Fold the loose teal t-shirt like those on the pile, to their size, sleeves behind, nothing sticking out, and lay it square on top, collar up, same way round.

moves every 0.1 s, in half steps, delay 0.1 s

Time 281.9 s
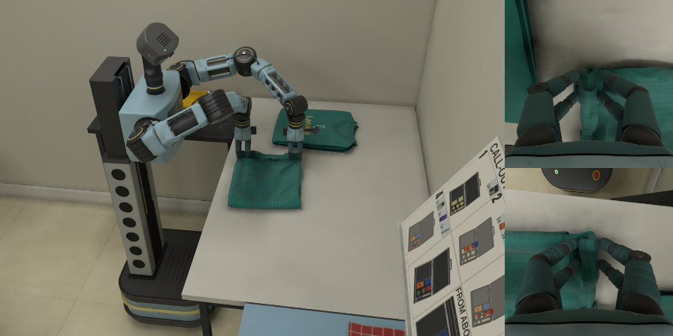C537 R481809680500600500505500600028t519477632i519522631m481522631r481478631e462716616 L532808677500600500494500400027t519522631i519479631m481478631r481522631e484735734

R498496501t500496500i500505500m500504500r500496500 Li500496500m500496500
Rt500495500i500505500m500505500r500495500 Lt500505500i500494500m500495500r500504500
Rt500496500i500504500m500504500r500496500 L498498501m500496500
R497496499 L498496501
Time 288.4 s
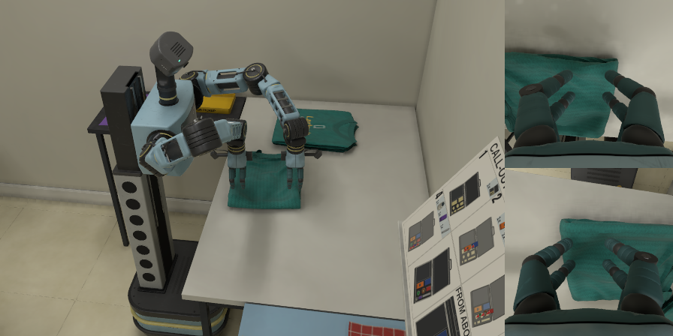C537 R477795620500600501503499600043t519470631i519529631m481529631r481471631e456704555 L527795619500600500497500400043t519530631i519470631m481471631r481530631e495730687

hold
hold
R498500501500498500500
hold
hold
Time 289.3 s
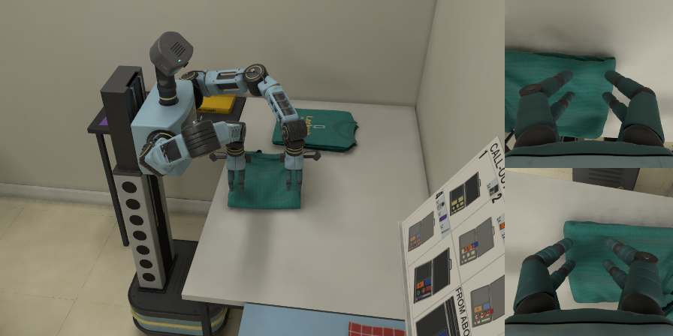C537 R476796618500600501502499600043t519470631i519529631m481529631r481471631e456705554 L526796617500600500497500400043t519530631i519470631m481471631r481530631e495731687

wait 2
R497502499t500501500 L497504502
R496508498 L496508501
R493514497 L493516497
R492522496t500499500 L492522496500498500500
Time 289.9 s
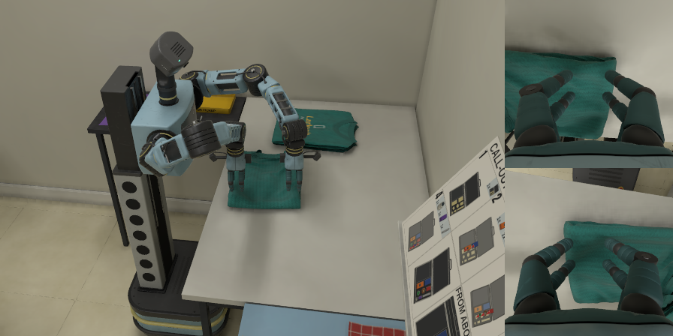C537 R476797618500600501502499600042t519471631i519529631m481529631r481471631e456705554 L526797617500600500497500400043t519530631i519470631m481471631r481530631e495731687

R492526496499500498500t500499500 L492526496
R492528496 L492528496
R494528494e509500513 L493528497
R495528496e508496516 L494528499
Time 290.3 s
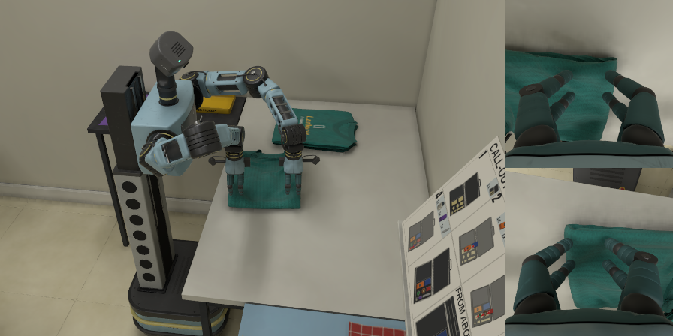C537 R475801617500600500502500600043t519470631i519529631m481529631r481471631e457706554 L525801616500600500498500400043t519530631i519470631m481471631r481530631e495733686

R496528498e508488526 L496528501
R498528501e509484535 L497528502
R497528502e508480541 L497530502
R499528503e509480542 L498528501499498498500
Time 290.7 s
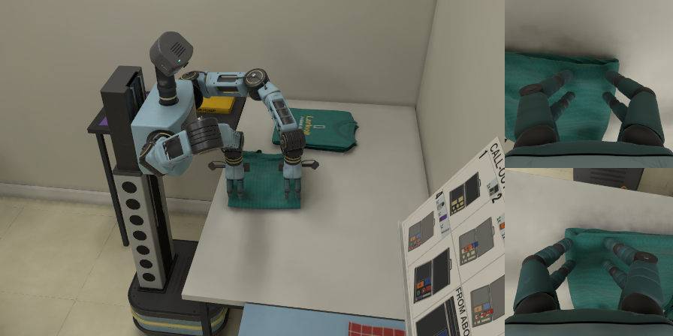C537 R475805616500600500502500600043t519470631i519529631m481529631r481471631e458704558 L525805616500600500498500400043t519530631i519470631m481471631r481530631e496735685

R498524501e508484538 L498524501
R500518500e505488530 L498518501
Re504494517
R498504501
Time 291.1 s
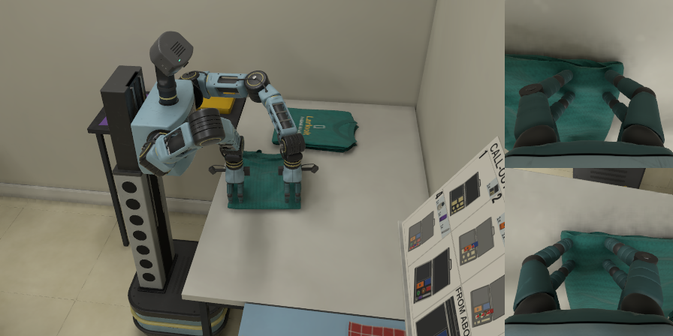C537 R475809616500600500502500600043t519470631i519530631m481529631r481471631e459701564 L525809616500600500499500400043t519530631i519470631m481471631r481530631e496737685

hold
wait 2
Rt500502500i500498500m500498500r500502500 Lt500499500i500502500m500502500r500498500
Rt500505499i500492499m500492499r500507499 Lt500495499i500508499m500508499r500492499
Rt500509498i500487497m500486497r500513497 Lt500490498i500514497m500515497r500485497
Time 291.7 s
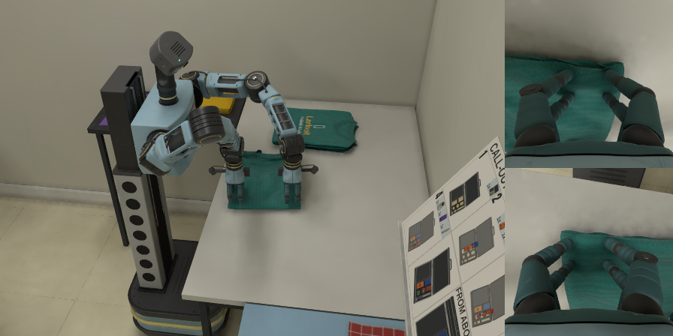C537 R475810616500600500502500600042t519471631i519529631m481529631r481471631e459700565 L525810616500600500499500400041t519529631i519471631m481471631r481529631e496737685

Rt500509498i500487497m500486497r500513497 Lt500490497i500515496m500515496r500484496
Rm500491498 Lt500492498i500510497m500510497r500489497
R498498501i500497500m500497500r500503500 Lt500496500i500504500m500504500r500496500
Rt500501501i500500501m500500501r500500501 Lt500499501i500500501m500500501r500501501
